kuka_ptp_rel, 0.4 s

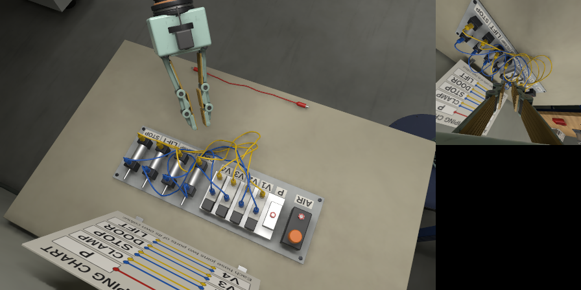R joints -21 64 50 42 83 50, 875 556 203, -41 55 -73, -70 -70 -14, 21. Torso joints 145. Camera 647 814 839, 22 -31 -92, -90 -42 -8

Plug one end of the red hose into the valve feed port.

PTP_REL {A1 1.40, A2 -5.11, A3 10.84, A4 -6.07, A5 2.50, A6 -10.30}
GRIP(26.7)
